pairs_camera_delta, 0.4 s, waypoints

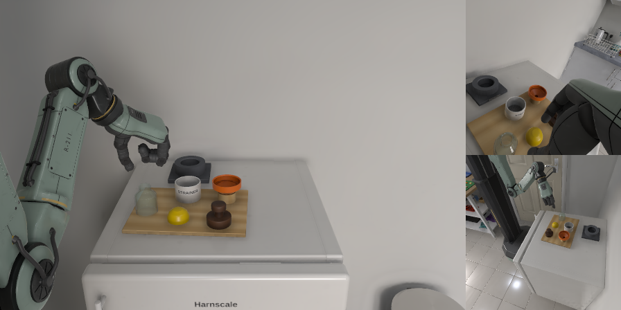R -196 15 938, -10 76 64, 94 -13 31, 30, tips 20 22 149, 20 90 150, 8 52 90, -13 48 80. Camera 551, 0 -92 -39

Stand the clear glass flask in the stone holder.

position x=-13 y=+49 z=+69 rotation rx=+0.0 ry=+0.2 rz=+0.1 thumb thumb_x=+0 thumb_y=+0 thumb_z=+0 index index_x=+0 index_y=-1 index_z=+0 middle middle_x=+0 middle_y=+0 middle_z=+0 ring ring_x=+0 ring_y=+0 ring_z=+0
